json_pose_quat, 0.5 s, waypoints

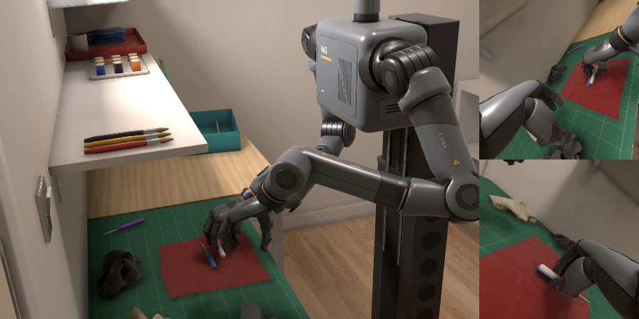R 460 -14 828, 32 0 -95, 95 4 32, 10, tips 16 33 124, 25 59 125, 6 59 124, -14 58 121. L 438 193 944, 0 0 -100, -80 60 0, 50, tips 17 -13 124, 27 -80 125, 6 -80 125, -16 -80 121. Base. Camera 732 1206 1581, -25 -89 -38, -95 29 -6
{"right": {"position": [0.460, -0.014, 0.828], "rotation": [0.115, 0.685, 0.711, 0.113], "gripper": 0.010, "thumb": [0.016, 0.033, 0.124], "index": [0.025, 0.059, 0.125], "middle": [0.006, 0.059, 0.124], "ring": [-0.014, 0.058, 0.121]}, "left": {"position": [0.438, 0.193, 0.944], "rotation": [0.001, 0.446, -0.895, 0.002], "gripper": 0.050, "thumb": [0.017, -0.013, 0.124], "index": [0.027, -0.080, 0.125], "middle": [0.006, -0.080, 0.125], "ring": [-0.016, -0.080, 0.121]}, "base": [0.000, 0.000, 0.000]}

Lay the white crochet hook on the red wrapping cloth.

{"right": {"position": [0.465, -0.015, 0.807], "rotation": [0.114, 0.685, 0.711, 0.113], "gripper": 0.000, "thumb": [0.018, 0.043, 0.121], "index": [0.025, 0.052, 0.123], "middle": [0.006, 0.058, 0.124], "ring": [-0.014, 0.057, 0.121]}, "left": {"thumb": [0.017, -0.014, 0.124], "index": [0.027, -0.081, 0.125]}}
